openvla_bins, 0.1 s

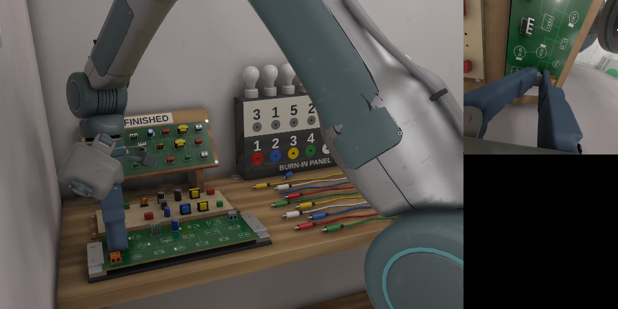R -193 148 719, 10 99 11, 30 8 -95, 9. Base. Camera 398, -3 -95 -32

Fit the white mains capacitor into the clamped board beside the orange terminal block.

128 129 128 128 128 128 17 128 128 128
